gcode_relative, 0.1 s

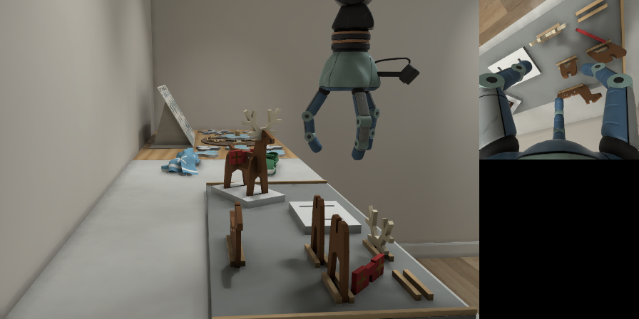R 403 -136 207, 0 -1 -100, 81 59 -1, 83, tips 0 -55 147, 40 23 147, -40 23 147. Camera 612 585 322, -5 -98 -19, -100 5 0

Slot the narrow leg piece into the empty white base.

G91 G1 X10.6 Y2.6 Z-8.9 A-0.1 B-0.2 C-6.6 S64.6
M100 (thumb) 0.0 3.6 0.0
M100 (index) -2.8 -1.7 0.0
M100 (middle) 2.8 -1.7 0.0
